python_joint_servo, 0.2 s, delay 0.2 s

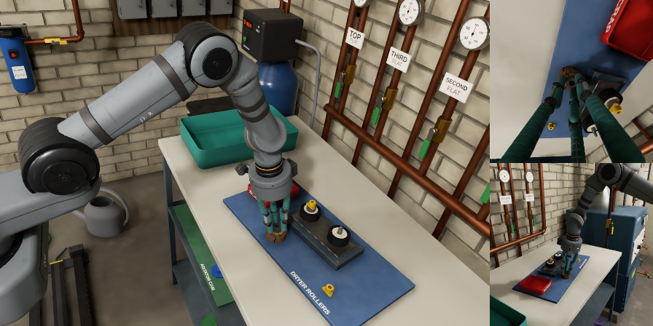R joints -17 9 55 98 -11 18 26, 665 96 904, 21 0 -98, 28 96 6, 24. Torso joints 867. Base. Camera 280 -504 1602, 34 74 -58, 92 -38 7
arm.servo_j([-0.289, 0.156, 0.953, 1.702, -0.195, 0.319, 0.449])
arm.gripper.move(0.024)
torso.move(0.867)
base.move(0.000, 0.000, 0.000)

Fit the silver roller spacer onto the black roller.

arm.servo_j([-0.286, 0.152, 0.928, 1.710, -0.195, 0.338, 0.439])
arm.gripper.move(0.000)
